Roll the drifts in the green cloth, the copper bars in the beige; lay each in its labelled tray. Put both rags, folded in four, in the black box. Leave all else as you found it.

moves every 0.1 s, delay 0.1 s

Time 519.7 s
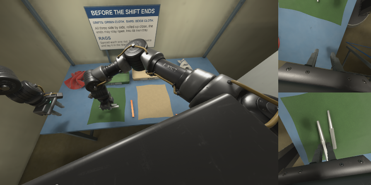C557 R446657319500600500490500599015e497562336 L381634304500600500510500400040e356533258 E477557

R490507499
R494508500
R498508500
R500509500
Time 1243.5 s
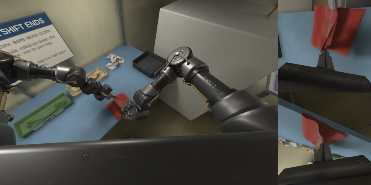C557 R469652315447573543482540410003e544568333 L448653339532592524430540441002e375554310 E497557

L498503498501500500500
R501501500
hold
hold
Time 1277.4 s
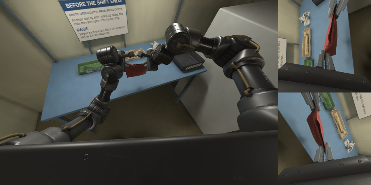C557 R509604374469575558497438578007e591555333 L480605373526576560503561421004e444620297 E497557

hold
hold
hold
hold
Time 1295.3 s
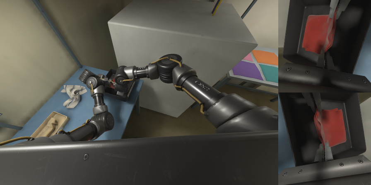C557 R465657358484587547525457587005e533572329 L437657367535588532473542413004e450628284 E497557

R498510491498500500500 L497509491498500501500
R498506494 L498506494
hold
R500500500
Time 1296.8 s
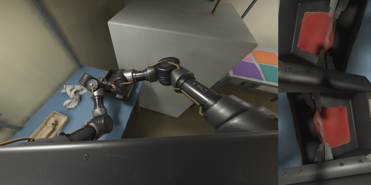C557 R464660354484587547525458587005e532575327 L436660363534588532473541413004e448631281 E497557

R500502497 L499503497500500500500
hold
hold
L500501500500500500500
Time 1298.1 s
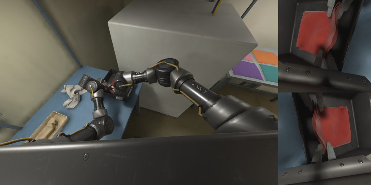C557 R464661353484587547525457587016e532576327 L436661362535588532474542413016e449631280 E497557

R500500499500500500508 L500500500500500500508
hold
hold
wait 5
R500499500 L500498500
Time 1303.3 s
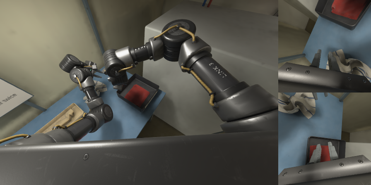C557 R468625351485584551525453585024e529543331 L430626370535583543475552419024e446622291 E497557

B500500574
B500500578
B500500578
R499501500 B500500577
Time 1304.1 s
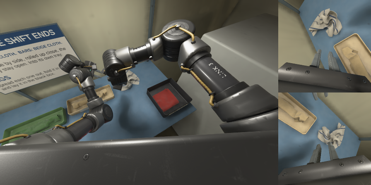C557 R468624352485584552525452584024e529543332 L430625371535583544475553419024e446622293 E497557

B500500545
R502500500 L501500500 B500500534
L502500500 B500500524
B500500512
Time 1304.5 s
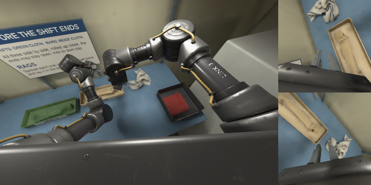C557 R468624352485584552525452584024e531543331 L430625371535583544475553419024e448622293 E497557

R502500501 L503500501
hold
hold
hold
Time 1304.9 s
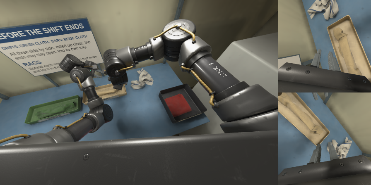C557 R468624352485584552525453584024e532543331 L430625371535583543475553419024e448622294 E497557

hold
R516505507497494497500e516490505
R533511514494488494500e535488510
R542513519493486493500e543493511
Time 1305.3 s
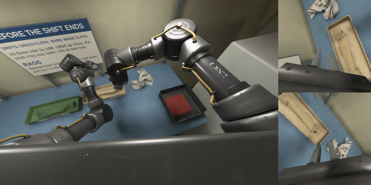C557 R473625354485586549518454587024e539540334 L431625371535583544475553419024e449622294 E497557

R542513518493486493503e544501510
R540512518493485493500e541503508
R539512517493485492500e537502505
R538513516493486492500e532500502
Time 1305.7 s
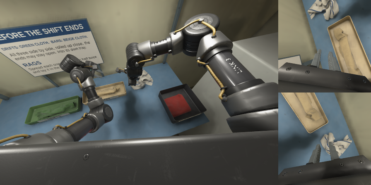C557 R489632362485592536495463593027e556541336 L430626371535583544475553419024e448623293 E497557

R539512517493486493500
R541512518493485493500
R541512518493485492500
R541512517493486492503
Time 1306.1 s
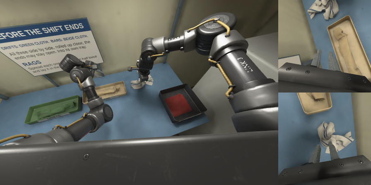C557 R506636369489597524471474592027e566541337 L430625371535583543475553419024e448622294 E497557

R540511517493486492500
R540511517493485492500
R537511516494487493500e501500500
R524507510496492496500
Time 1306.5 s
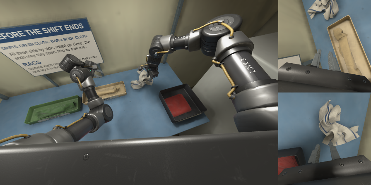C557 R523641376497599512450488586030e569542337 L430625371535583544475553419024e448622294 E497557

R508502504
R500500500
hold
hold
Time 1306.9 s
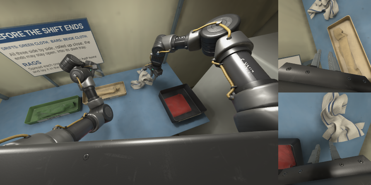C557 R527642378498600509446491584030e569542337 L430625371535583543475553419024e448622294 E497557

hold
hold
L500499501500499501500
L499498504500498503500
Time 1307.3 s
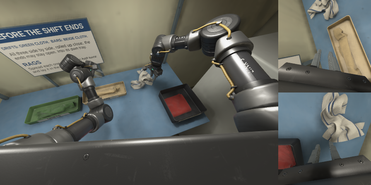C557 R527642378498600509446491584030e569542337 L430625371535583543475553419024e447622294 E497557

L498497507500496505500e495501500
L498495510501494507500e494501500
L499493513502492508500e492502500
L501491515503492509500e489502499
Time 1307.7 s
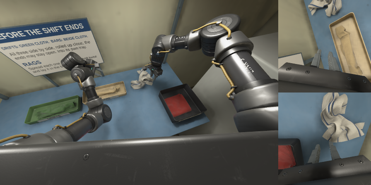C557 R527642378499600509446491584030e569542337 L430623374524585546477551417024e445623294 E497557

L504489517505491510500e487502499
L509488518507491510500e486502498
L515490517509492508500e485503498
L521491517510493506500e484503497
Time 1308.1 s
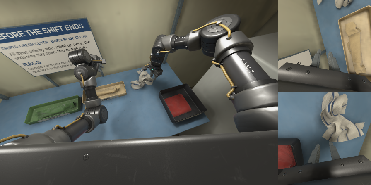C557 R527642378499600509446491584030e569542337 L432619382505584555480555419024e438624293 E497557

L527493515511495504500e484503497
L534497512512497502500e484502497
L539503506511499500500e485503496
L542509501509502498500e485503495
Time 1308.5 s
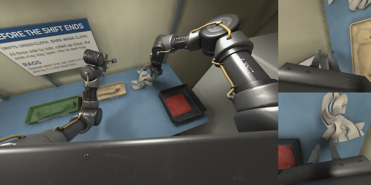C557 R527642378499600509446491584030e569542337 L445617387496574567482566427024e430625292 E497557

L543515495507504496500e485503495
L543521490505505495500e485501495
L540525485502505494500e488502495
L535527482499505493500e491503494
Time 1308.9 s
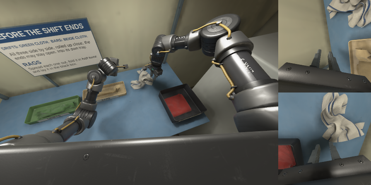C557 R527642378499600509446491584030e569542337 L463624385503567574481573434024e423625291 E497557

L530528480498505494500e493502494
L524527480497505495500e493502495
L518523482496504496500e495502496
L512518485496503497500e497501497
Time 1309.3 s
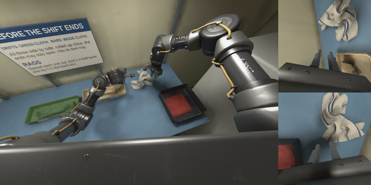C557 R527642378499600509446491584030e569542337 L475635376513569571483572433024e419625289 E497557

L508513490497502498500e498501498
L504507495
hold
hold
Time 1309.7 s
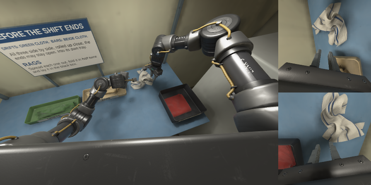C557 R527642378499600509446491584030e569542337 L477640373517571569483571431024e418626288 E497557

hold
hold
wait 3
Le495496505
L500500500e487488514
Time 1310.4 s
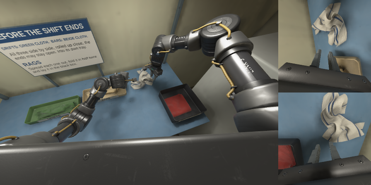C557 R527642378499600509446491584030e569542337 L478640373517571569483571431024e417625289 E497557

Le482481520
L499500501e480476523
Le481473523
Le482471524
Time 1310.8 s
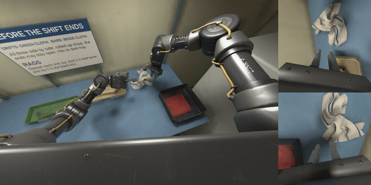C557 R527642378499600509446491584030e569542337 L478639373517570569483571432024e409615298 E497557

Le483469524
Le485467523
Le487464523
Le489462523
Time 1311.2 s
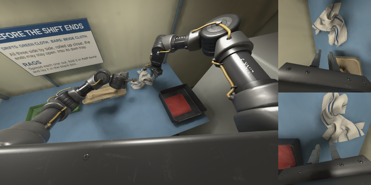C557 R527642378499600509446491584030e569542337 L477639373517571569483571432024e403601308 E497557

Le492462522
Le496461521
Le498460520
Le501459519
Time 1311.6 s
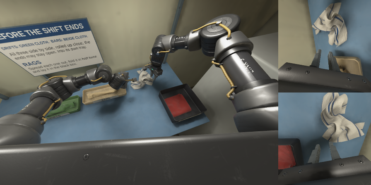C557 R527642378499600509446491584030e569542337 L477639373516571569483571432024e401584317 E497557

Le506460517
Le508458517
Le510465513
hold
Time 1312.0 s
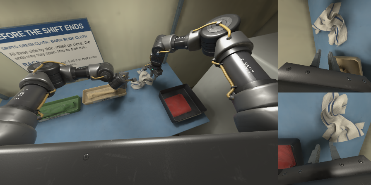C557 R527642378499600509446491584030e569542337 L477639373517570569483571432024e404568323 E497557

hold
hold
R499510502499501500500
R499521504498503500500
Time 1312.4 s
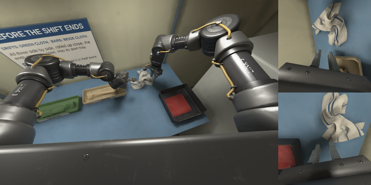C557 R527642378499600509446491584030e568543337 L477639373517571569483571431024e404567324 E497557

R498526505497503500500
R497525505497503500500
R497525505497503500500
R497525504497504500500
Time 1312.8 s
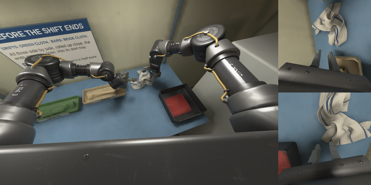C557 R526653380499600505450495586030e562553337 L477639373517571569483571431024e404567323 E497557

R498524505498504500500
R498523505498503500500
R498515503
hold
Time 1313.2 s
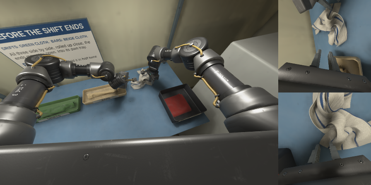C557 R525663382499600501454499589030e555562336 L477639373517571569483571431024e404567324 E497557

R501500500500501500500
R501500499
hold
R500501499
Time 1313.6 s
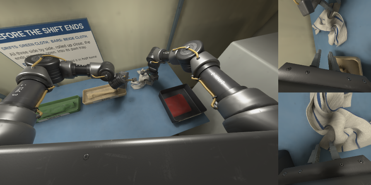C557 R525663382499600501455499589030e555562336 L477639373517571569483571431024e404567324 E497557

R500505499
R501509498
R501510498
R501507500
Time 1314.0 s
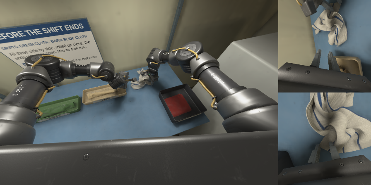C557 R526665382499600501455499589030e555564335 L477639373517571569483571431024e404567324 E497557

R500506500
R500505500
R500505500
hold
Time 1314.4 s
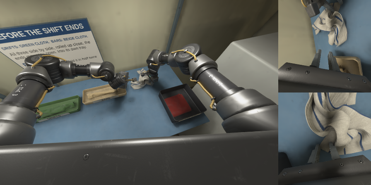C557 R526667382499600501455499589030e554565336 L477639373517571569483571431024e404567324 E497557

R500505500500500500493
hold
hold
hold
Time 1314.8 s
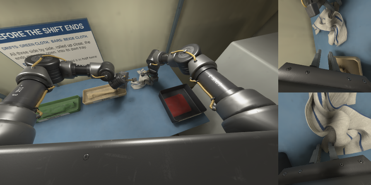C557 R526667382499600501455499589023e554565336 L477639373517571569483571431024e404567324 E497557

R499505500500500500496
hold
hold
R500505499
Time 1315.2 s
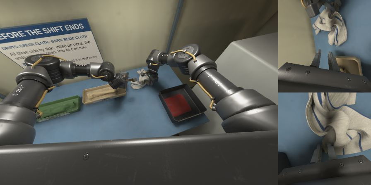C557 R526667383500600501455499589019e553565336 L477639373517571569483571431024e404567324 E497557

R500505499500499501494
hold
R500505500500500500500
hold
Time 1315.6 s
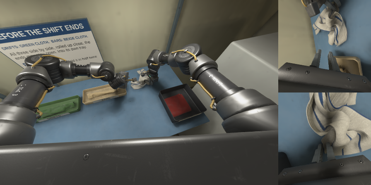C557 R526667382499600501455498589013e554565336 L477639373517571569483571431024e404567324 E497557

R500505499500500500496
hold
hold
hold
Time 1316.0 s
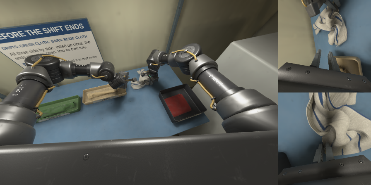C557 R526667382499600502455498589009e554565336 L477639373517571569483571431024e404567324 E497557

R499505500499500500497
hold
R500505499500500500504
hold
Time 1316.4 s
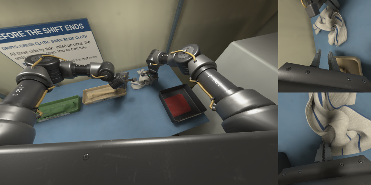C557 R526667383499600501455499589004e554565336 L477639373517571569483571431024e404567324 E497557

R500505499500500500495
hold
hold
hold
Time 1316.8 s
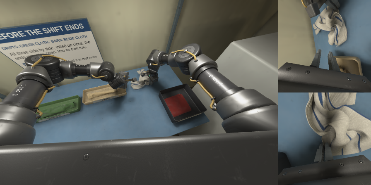C557 R526667382499600502455498589002e554565336 L477639373517571569483571431024e404567324 E497557

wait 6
R500501499
R500495498501500501500
R501488498502500502500
R501483498503500502500
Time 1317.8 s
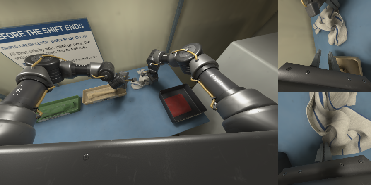C557 R526665381499600503455497589002e558562336 L477639373517571569483571431024e404567323 E497557

R501482498503500502500
R500483498502500501500
R500487499502500501500
hold
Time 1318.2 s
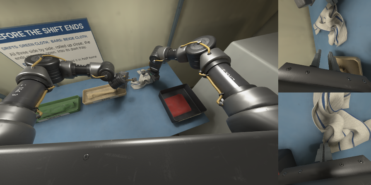C557 R526658381496600507455492589002e565556337 L477639373517571569483571431024e404567324 E497557

hold
hold
hold
R498487496501501501500 L493496488498497494500
